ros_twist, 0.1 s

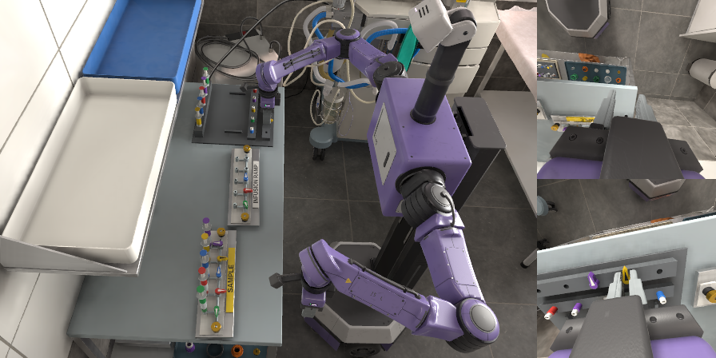R 459 -340 37, 0 0 -100, 3 100 0, 14. L 359 440 162, 0 0 -100, 12 99 0, 38. Camera 496 864 1159, -3 -63 -78, -100 0 4

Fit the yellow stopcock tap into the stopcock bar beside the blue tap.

right_twist: {linear: {x: 0.001, y: 0.000, z: 0.010}, angular: {x: 0.00, y: 0.00, z: 0.00}}
right_gripper: {position: 0.011}
left_twist: {linear: {x: 0.000, y: 0.000, z: 0.000}, angular: {x: 0.00, y: 0.00, z: 0.00}}
left_gripper: {position: 0.038}
